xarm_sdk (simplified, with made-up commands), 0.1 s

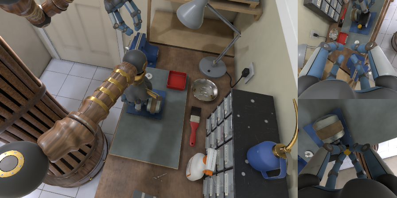R 476 341 135, 0 0 -100, -72 -70 0, 18, tips 0 -19 179, 19 1 178, 0 19 179, -19 0 179. L 292 576 306, 71 -12 -69, -19 -98 -2, 39, tips 0 30 179, 29 0 179, 0 -29 179, -29 0 179. Camera 722 25 876, -24 43 -87, 83 55 4
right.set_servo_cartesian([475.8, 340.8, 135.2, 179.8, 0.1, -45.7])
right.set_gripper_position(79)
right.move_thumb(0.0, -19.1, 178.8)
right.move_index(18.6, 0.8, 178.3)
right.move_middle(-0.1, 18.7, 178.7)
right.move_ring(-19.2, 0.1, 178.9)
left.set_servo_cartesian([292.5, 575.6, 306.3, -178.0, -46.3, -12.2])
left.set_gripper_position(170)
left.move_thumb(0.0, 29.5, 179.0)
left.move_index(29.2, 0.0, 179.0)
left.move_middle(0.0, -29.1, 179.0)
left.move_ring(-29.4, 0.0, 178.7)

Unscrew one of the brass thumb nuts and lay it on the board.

right.set_servo_cartesian([476.3, 341.3, 135.2, 180.0, 0.1, -36.2])
right.set_gripper_position(14)
right.move_thumb(0.0, 0.7, 166.9)
right.move_index(-8.8, -2.3, 159.8)
right.move_middle(0.0, -9.4, 160.0)
right.move_ring(9.8, 0.7, 160.0)
left.set_servo_cartesian([292.6, 575.8, 306.2, -178.0, -46.3, -12.3])
left.set_gripper_position(172)
left.move_index(29.5, 0.0, 179.1)
left.move_middle(0.0, -29.5, 179.1)
left.move_ring(-29.8, 0.0, 178.8)
